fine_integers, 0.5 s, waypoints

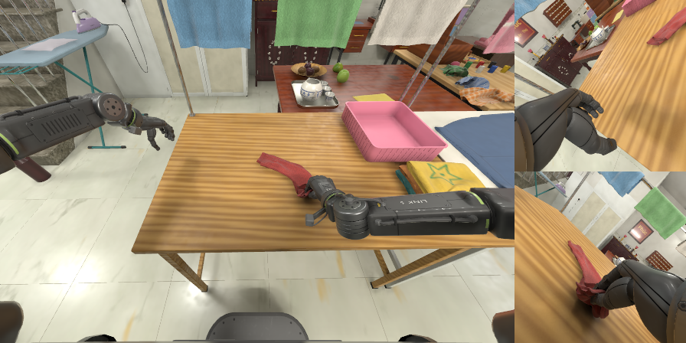R 479 -165 821, 38 6 -92, 91 13 39, 0, tips 13 34 105, 19 44 106, 8 45 107, -11 38 102, -23 72 92. L 636 320 893, 0 0 -100, -87 50 0, 46, tips 12 -10 105, 18 -69 105, 3 -69 105, -11 -69 102, -23 -71 92. Base. Head 0 48. Camera 132 0 1307, 67 0 -75, 0 -100 0
47901,-16489,82088,18652,21559,4338,0,1323,3412,10530,1928,4418,10617,771,4513,10658,-1074,3812,10207,-2345,7180,9232,63600,32032,89262,-15739,27157,-52,4621,1240,-1008,10474,1750,-6880,10522,306,-6898,10519,-1094,-6886,10169,-2303,-7060,9154,0,0,0,6,8392

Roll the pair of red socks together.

47429,-16588,81182,17259,19929,6765,0,1700,6902,8580,1529,2462,9693,459,3329,10029,-1062,3811,10166,-2343,7182,9231,63603,32022,89262,-15741,27159,-58,4609,1235,-955,10492,1771,-6892,10533,310,-6911,10519,-1099,-6891,10165,-2293,-7067,9150,-7,-12,-1,7,8386
